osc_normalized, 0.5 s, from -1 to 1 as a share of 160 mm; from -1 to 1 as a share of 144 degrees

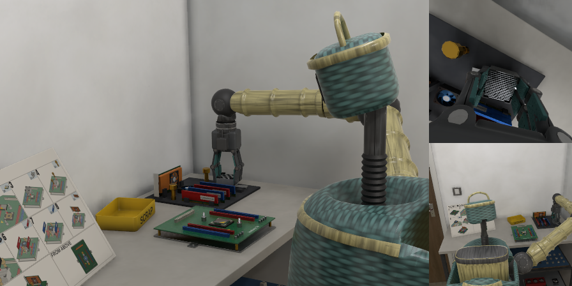R 777 -639 45, 0 0 -100, -97 -25 0, 53. Base. Camera -400 1155 642, 55 -81 -22, -83 -56 -3

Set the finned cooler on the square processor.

[-0.043, 0.070, 0.252, 0.001, 0.000, -0.003, 0.13, 0.000, 0.000, 0.000]
